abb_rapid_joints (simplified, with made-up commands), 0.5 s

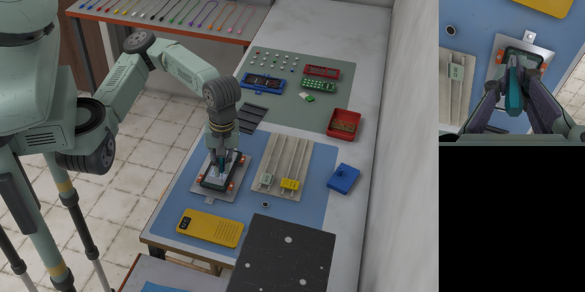R joints -67 98 71 133 71 97 34, 554 -6 101, 0 0 -100, -97 23 0, 12. Torso joints 606. Base. Camera 399 -782 926, 14 71 -69, 98 -19 -1
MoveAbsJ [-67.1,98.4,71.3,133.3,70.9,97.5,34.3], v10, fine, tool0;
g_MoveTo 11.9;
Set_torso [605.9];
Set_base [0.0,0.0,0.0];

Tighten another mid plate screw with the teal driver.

MoveAbsJ [-67.0,98.1,71.3,133.3,71.0,97.7,96.3], v10, fine, tool0;
g_MoveTo 0.0;
Set_torso [605.1];
